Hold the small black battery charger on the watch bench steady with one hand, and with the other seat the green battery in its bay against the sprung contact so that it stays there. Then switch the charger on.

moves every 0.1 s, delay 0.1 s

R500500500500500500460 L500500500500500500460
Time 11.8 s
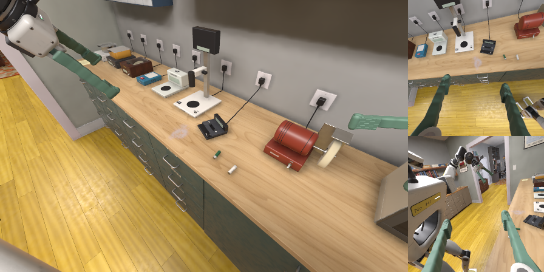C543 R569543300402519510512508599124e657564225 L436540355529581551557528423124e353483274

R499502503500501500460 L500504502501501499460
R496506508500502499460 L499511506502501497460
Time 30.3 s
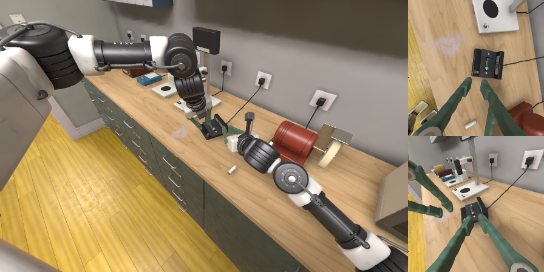C543 R523608383475541588596500527013e598603263 L498607389515591539588469537023e418523341

hold
hold
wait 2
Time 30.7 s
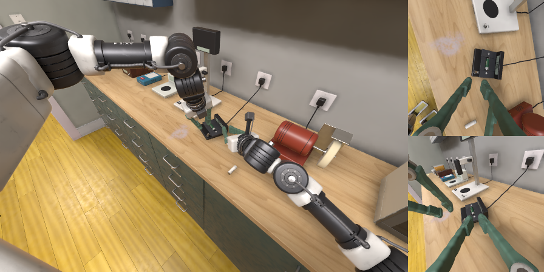C543 R523608383475541588596500527013e598603263 L498607389515591539588469537023e418523341

hold
hold
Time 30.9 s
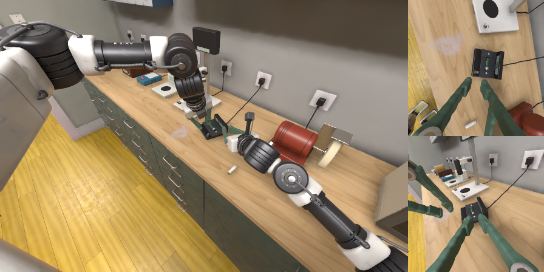C543 R523608383475541588596500527013e598603263 L498607389515591539588469537023e418523341

hold
hold
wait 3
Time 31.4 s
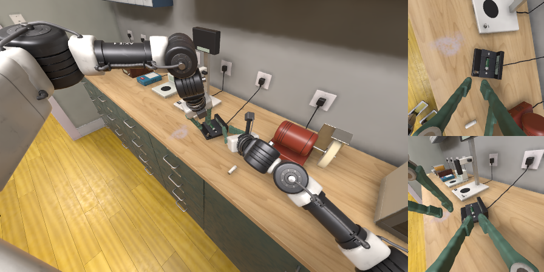C543 R523608383475541588596500527013e598603263 L498607389515591539588469537023e418523341

done
